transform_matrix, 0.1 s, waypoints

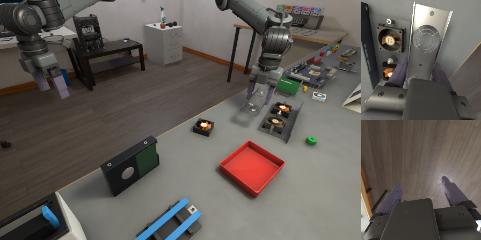R 562 -153 145, 0 0 -100, 0 -100 0, 94. L 159 442 81, -1 0 -100, -13 -99 0, 58. Base. Camera 838 474 439, -70 -38 -61, -48 88 1
right matrix: 1.000 0.000 -0.001 0.562 0.000 -1.000 -0.001 -0.153 -0.001 0.001 -1.000 0.145; gripper: 0.094
left matrix: 0.992 -0.129 -0.007 0.159 -0.129 -0.992 0.004 0.442 -0.007 -0.003 -1.000 0.081; gripper: 0.058
base: 0.000 0.000 0.000

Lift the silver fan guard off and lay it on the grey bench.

right matrix: 1.000 0.000 0.000 0.562 0.000 -1.000 0.000 -0.152 0.000 0.000 -1.000 0.145
left matrix: 0.994 -0.114 -0.001 0.165 -0.114 -0.994 0.000 0.410 -0.001 0.000 -1.000 0.064; gripper: 0.045
